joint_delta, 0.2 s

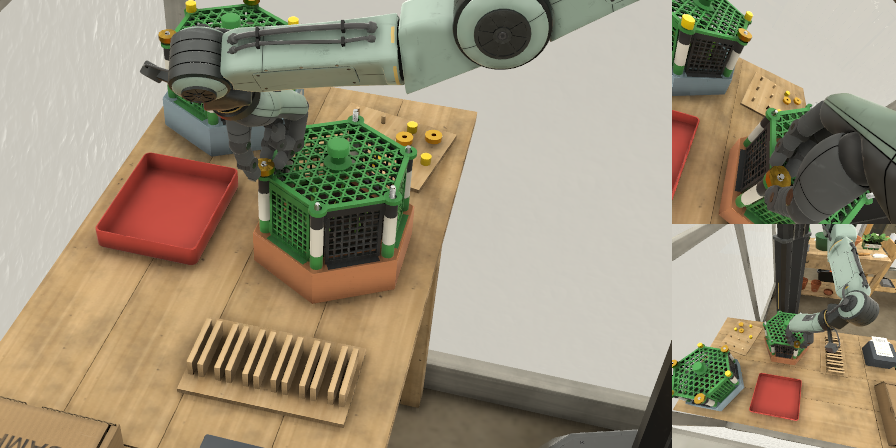R joints 42 49 30 -32 -99 121, 460 -497 186, -1 -1 -100, -95 -30 2, 20, tips 20 35 148, 31 74 150, 8 75 150, -13 52 67. Torso joints 834. Camera 1018 432 1038, -44 -60 -67, -82 57 3

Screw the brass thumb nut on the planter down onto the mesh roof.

R501502497502501498485t502509498i499495498m500495498r500499500
